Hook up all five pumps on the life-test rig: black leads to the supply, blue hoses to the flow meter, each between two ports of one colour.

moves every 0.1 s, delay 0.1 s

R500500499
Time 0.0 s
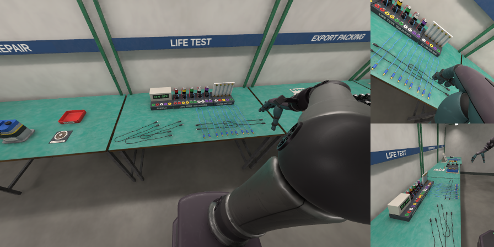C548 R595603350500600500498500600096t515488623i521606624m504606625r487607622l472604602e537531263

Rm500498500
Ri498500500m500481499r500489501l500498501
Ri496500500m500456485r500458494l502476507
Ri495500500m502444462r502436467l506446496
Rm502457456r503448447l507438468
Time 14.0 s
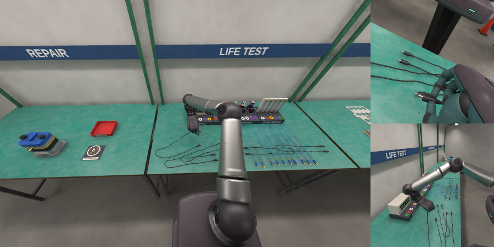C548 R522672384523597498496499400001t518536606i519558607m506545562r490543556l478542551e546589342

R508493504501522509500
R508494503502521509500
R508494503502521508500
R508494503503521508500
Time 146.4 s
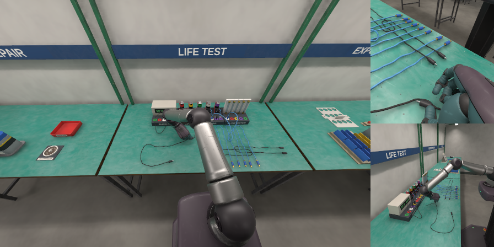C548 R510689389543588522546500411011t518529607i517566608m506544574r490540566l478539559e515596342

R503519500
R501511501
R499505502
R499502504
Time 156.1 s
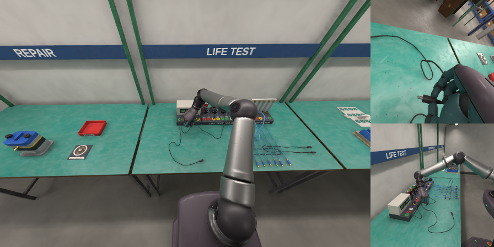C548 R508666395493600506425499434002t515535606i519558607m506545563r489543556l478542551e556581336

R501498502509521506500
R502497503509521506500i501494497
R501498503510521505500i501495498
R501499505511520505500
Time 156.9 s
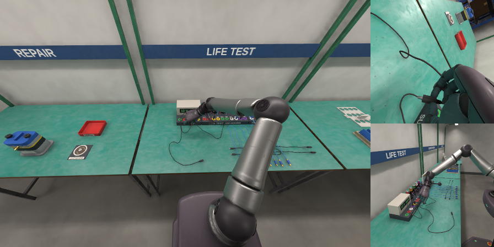C548 R508666400491593534403498478002t515535606i519557607m506545563r489543556l478542551e570570324

R501504513520512503500
R500506517521509503500
R500508520522506502500t501506497i501494497
R500509523523504502500t501505498i501495498
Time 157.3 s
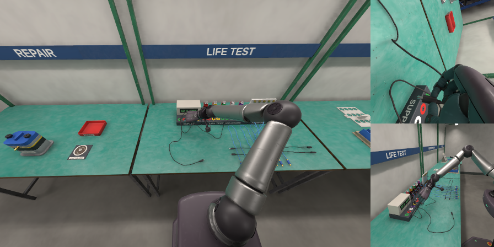C548 R508667405494583555400498493002t515535606i519557607m506545563r489543556l478542551e578573321

R501510525524504502500
R500510527523506501500t501506497i501493496
R500510529522509501500t501508496i501492495
R499510529520512500500t501509496i502491495
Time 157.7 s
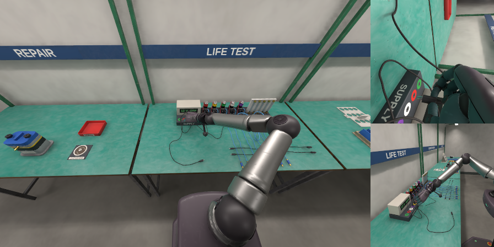C548 R508670415497565576400498498002t515535606i519557607m506545563r489543556l478542551e590591323

R500511528519515499500t501511495i502490494
R499509527515514499500t501512494i502488493e494544512
R499509527510510499500e487531514
R499506521505506499500t505512494i501490494e488518511
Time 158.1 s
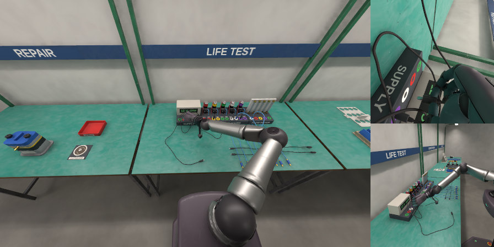C548 R509673426511546588401497513001t514536605i520557607m506545563r489543556l478542551e592611326

R500504512t506508497i496495498m500500499e492511507
R500501504501501500500t506506498i495497499e498506502
Re500502500
Ri500494497
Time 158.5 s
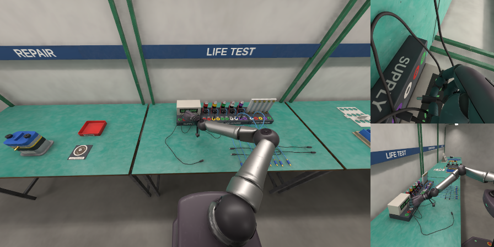C548 R509675432516542589402498518001t515536606i519557608m506545562r489543556l478542551e590616329

hold
hold
hold
hold
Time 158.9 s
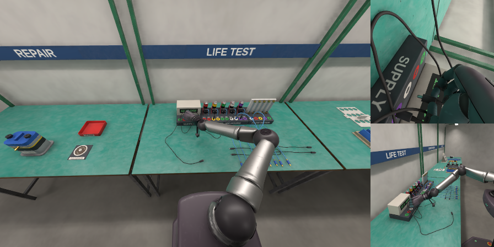C548 R509675432515542589402497518001t516535606i518557608m506545562r489543556l478542551e590616329

hold
hold
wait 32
R499505499500500501500
R497511499501500503500
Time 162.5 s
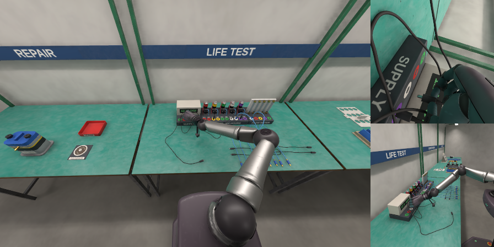C548 R509675432515542589402497518001t516535606i518557608m506545562r489543556l478542551e590616329

R498513499
R499511499501500503500
R500507499
R500505499
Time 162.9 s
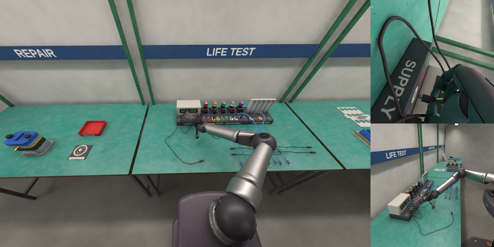C548 R508679432514542590402494518001t516535606i518557608m506545562r489543556l478542551e590623328

R500503499
R500503499
Rt502508496i501493496m500500501
R500502499t503509496i502491496
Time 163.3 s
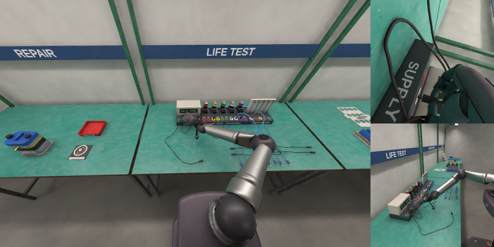C548 R508681432514542590402493518001t516535606i518557608m506545562r489543556l478542551e591626328

R500502499t503511495i502490495
R500503500t503512494i502489494
Rt503513493i502488493
R500503499t504515492i503487492
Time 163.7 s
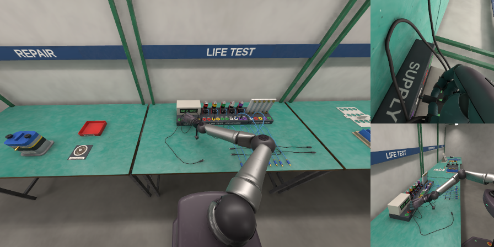C548 R508681432514542590402493518001t515536606i518557608m506545563r489543556l478542551e591626328

hold
hold
R502505499t505521487i504481487r500500501
R503507499t507527481i506476481
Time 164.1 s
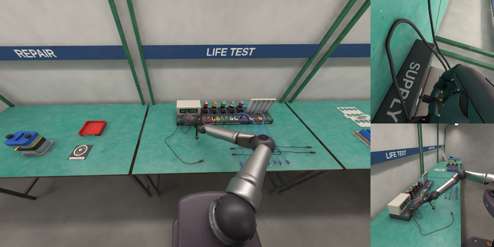C548 R508681432514542590402493518001t515536606i518557608m506545563r489543556l478542551e590626328

R504509498
R504510498i506475480r500501500
R504511500r500501499
R505512501
